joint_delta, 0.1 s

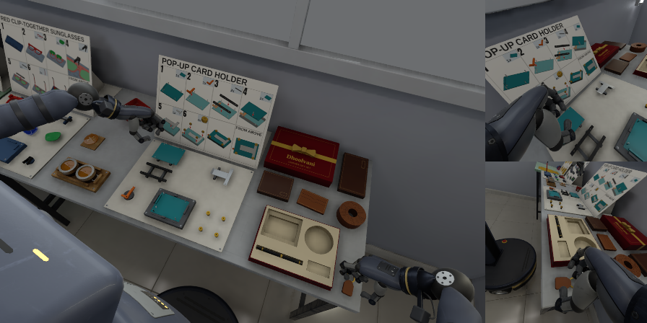R joints 11 73 -21 89 115 -80 -61, 381 -402 39, -31 13 -94, 40 92 0, 24, tips 16 19 106, 16 73 107, 6 44 74, -10 40 66, -22 39 60. L joints 65 79 -73 105 106 -45 4, 500 301 140, -14 -41 -90, -94 34 0, 9, tips 17 -30 107, 17 -64 108, 7 -43 74, -10 -40 66, -22 -39 59. Torso joints 690. Base. Camera 135 -165 785, 53 22 -82, 44 -90 4

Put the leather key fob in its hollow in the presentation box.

R502500495498501503498498t500502500i500499500m500500500r500500499l500500500 L500500500500500500500499t500499500i500500500m500500500r500500499l500500500 B500500500
